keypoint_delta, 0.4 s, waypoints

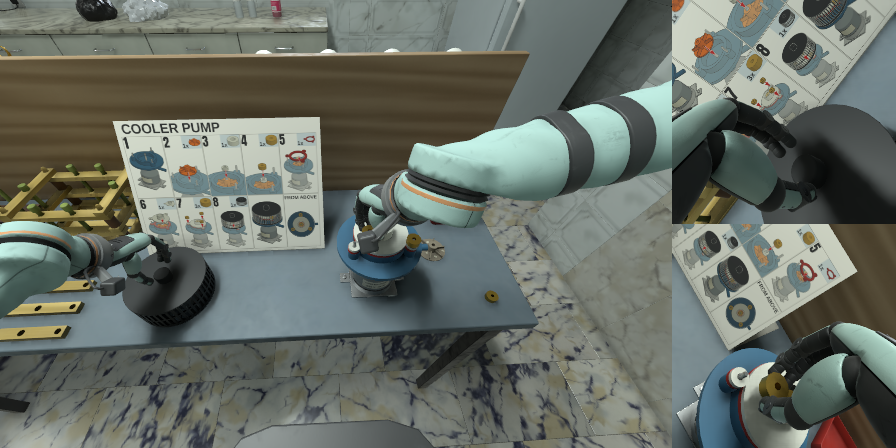R 58 340 277, 2 100 1, -37 0 93, 16, tips 12 25 104, 20 55 105, 5 53 105. L -341 451 274, 1 100 0, -12 0 -99, 36, tips 13 -15 105, 20 -63 106, 5 -63 105. Base. Head -2 41. Camera 550, 0 76 65, 100 -1 0

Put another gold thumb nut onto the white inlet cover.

R480517503494500515494499482t502516495i498489496m500493497 L500500500t500500500i500500500m500499500
